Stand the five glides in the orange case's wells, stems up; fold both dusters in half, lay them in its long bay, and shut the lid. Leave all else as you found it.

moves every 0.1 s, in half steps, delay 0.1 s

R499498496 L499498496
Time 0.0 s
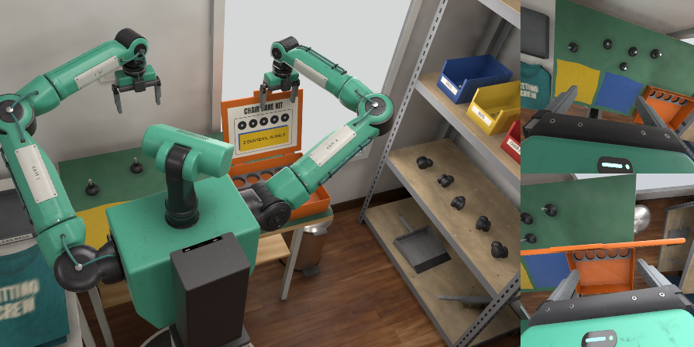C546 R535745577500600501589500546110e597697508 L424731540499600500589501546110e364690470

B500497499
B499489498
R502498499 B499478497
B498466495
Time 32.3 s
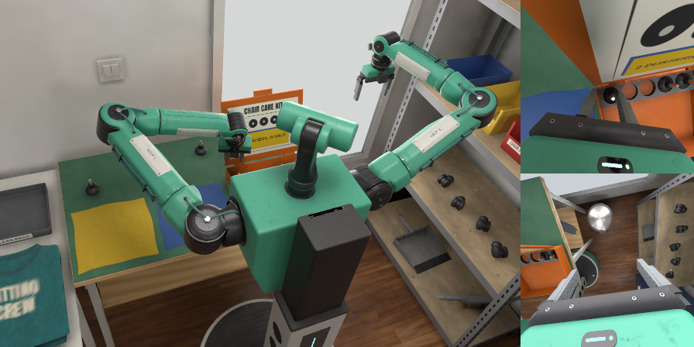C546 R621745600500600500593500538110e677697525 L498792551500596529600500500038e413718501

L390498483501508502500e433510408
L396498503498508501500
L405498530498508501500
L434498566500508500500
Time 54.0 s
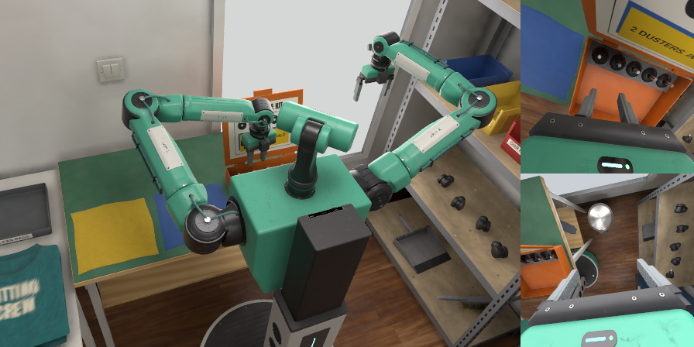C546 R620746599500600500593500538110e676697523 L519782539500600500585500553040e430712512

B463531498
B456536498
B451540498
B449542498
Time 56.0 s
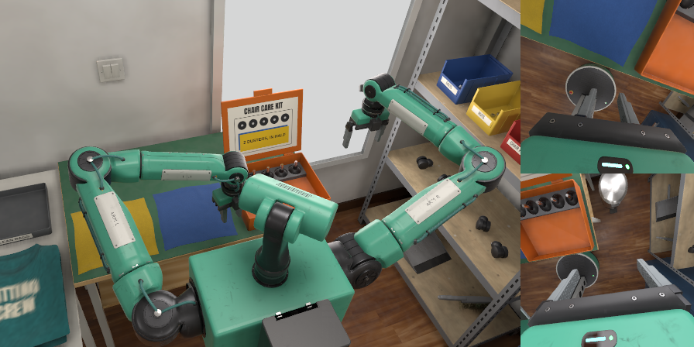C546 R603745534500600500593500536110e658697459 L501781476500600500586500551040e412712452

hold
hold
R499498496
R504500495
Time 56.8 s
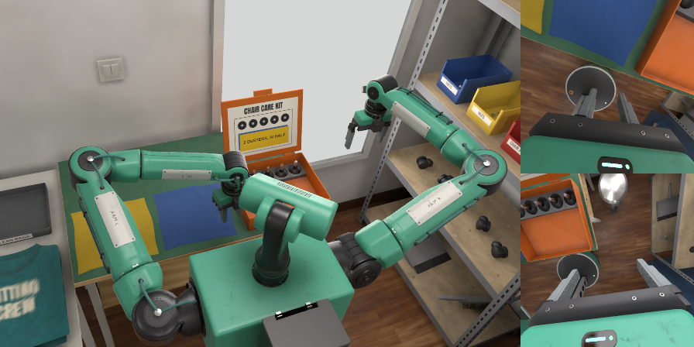C546 R605746534499600500594501535110e659699458 L501781476500600500586500551040e412712452

R524510486501504504500e519522485
R526514485499504506500e522530485
R526518485498502508500e522534485
R524522486498502508500e523538484
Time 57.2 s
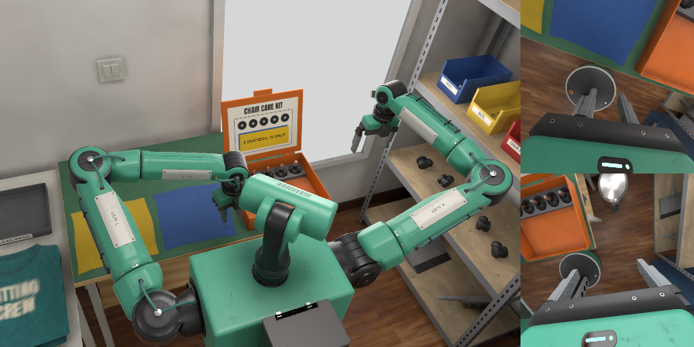C546 R611749532495600500594505533110e664704454 L501782476500600500586500551040e412713452

R522526483498502508500e523544487
R518530483498500508500e522550490
R510532483498498511500e520556494
R502536484498498511500e518560498
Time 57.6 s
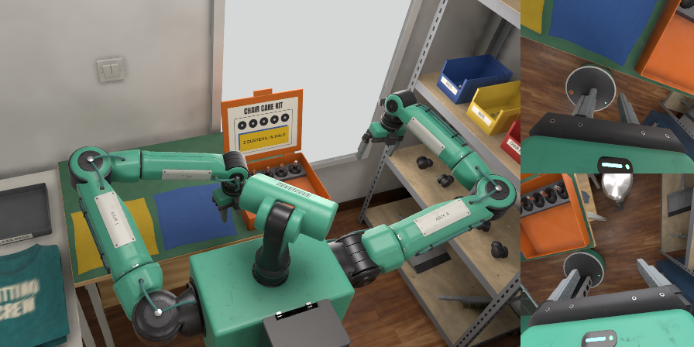C546 R615755529488599499594512532110e669714451 L501781476500600500586500551040e411713452

R494540487498496511500e514562503
R485540488498492511500e510564508
R474540491498490511500e506570516
R463540491498488511500e501578526
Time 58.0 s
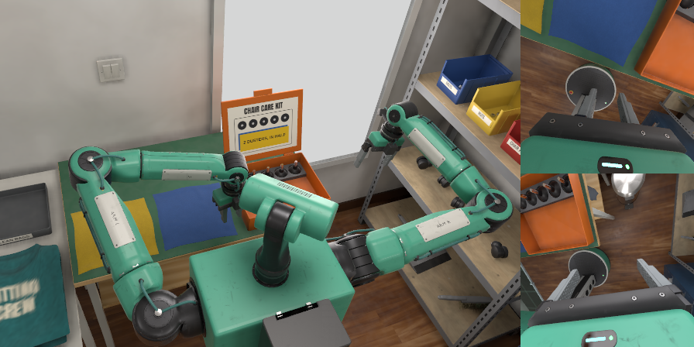C546 R614764527479598497591521535110e672726450 L501782476500600500586500551040e411713452

R453538495498484511500e493578533
R443532497499482510500e488576539
R434528499501480509500e481568547 Le501502502
R424520498503478508500e475558553
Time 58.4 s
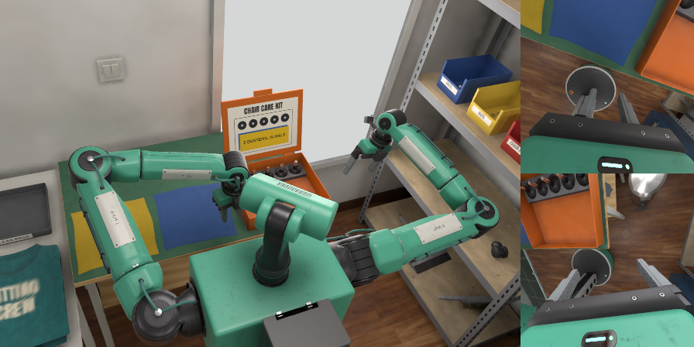C546 R604772527472596493585528545110e671741456 L501781476500600500586500551040e411712452

R415514499504474507500e466554561
R408510497503472505500e461546565
R412504494502474503500e457532565
R411498490503474501500e456520563
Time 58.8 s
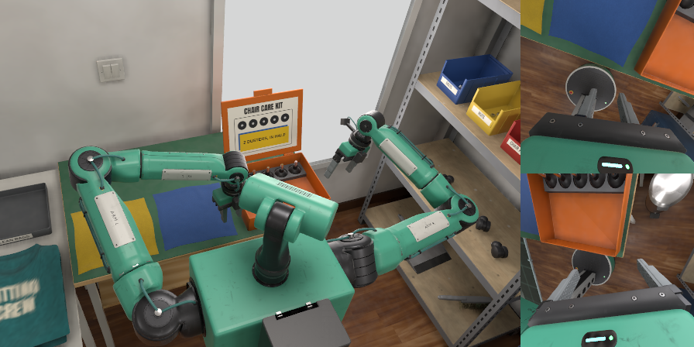C546 R587775527470595489574530560110e665751467 L501781476500600500586500551040e411712452

R412492487503472498500e451510567
R415488485505472497500e448498566
R419484484507472496500e449496561
R426482483507474493500e448488559
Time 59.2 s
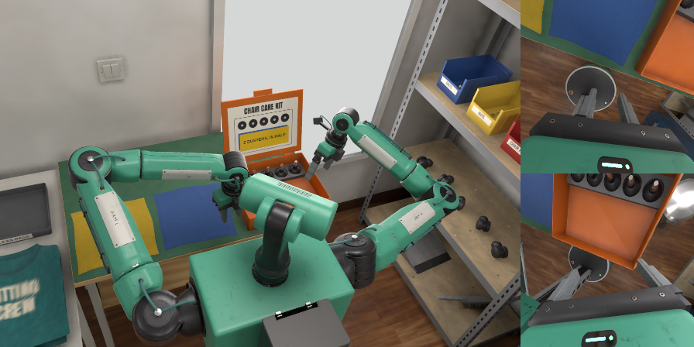C546 R569774525474596486561527574110e656753481 L501782476500600500586500551040e412713452

R430480482509474492500e448478555
R437480482510476491500e447472550
R444478482510478491500e450466543
R452480482509480489500e458468538
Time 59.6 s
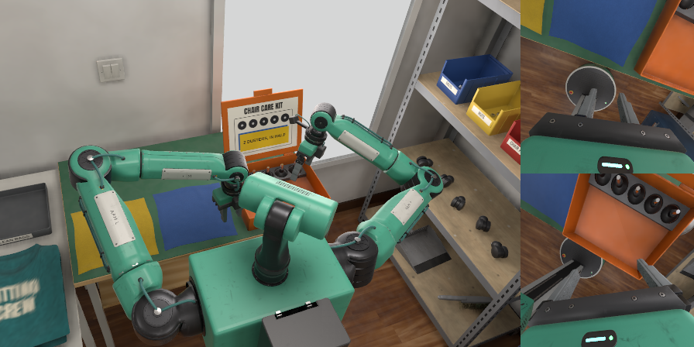C546 R555770522483598488548518586110e645749492 L501781476500600500586500551040e412712452

R457480483509482489500e459462535
R463482484509484489500e461466528
R467480486509486489500e464464525
R474484486509488492500e467470520
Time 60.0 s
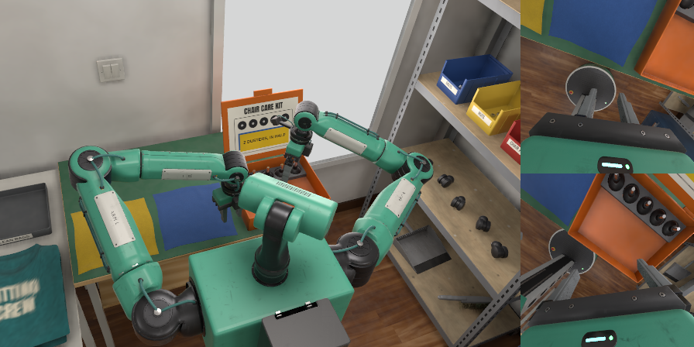C546 R547767519492599493538509592110e637742499 L501781476500600500586500551040e412712452

R478486488509490492500e472476516
R484486491507492493500e477478513
R487492492506494494500e484480508
R491492494504496495500
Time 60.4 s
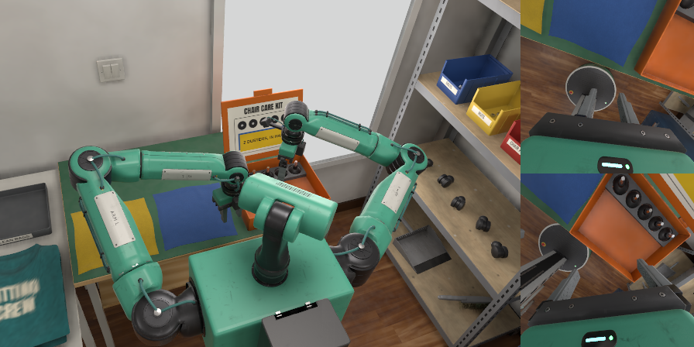C546 R543764517498600499532502595110e631736502 L501781476500600500586500551040e412712452

R494494494
hold
hold
hold
R498498497
